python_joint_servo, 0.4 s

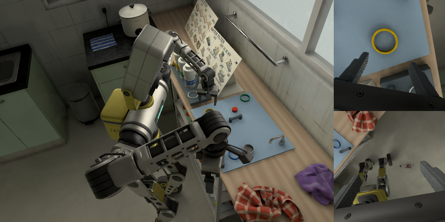R joints -16 138 43 92 -42 102 -147, 368 -270 479, 0 0 -100, 0 -100 0, 110. L joints 76 100 -102 132 -106 69 -57, 249 382 81, 0 0 -100, -100 4 0, 76. Torso joints 445. Base. Camera 412 -639 1158, -26 63 -74, 96 26 -12
right.servo_j([-0.280, 2.409, 0.754, 1.611, -0.738, 1.781, -2.560])
right.gripper.move(0.110)
left.servo_j([1.318, 1.738, -1.783, 2.299, -1.856, 1.206, -1.001])
left.gripper.move(0.076)
torso.move(0.445)
base.move(0.000, 0.000, 0.000)

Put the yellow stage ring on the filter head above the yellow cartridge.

left.servo_j([1.267, 1.610, -1.831, 2.251, -1.944, 1.129, -0.825])
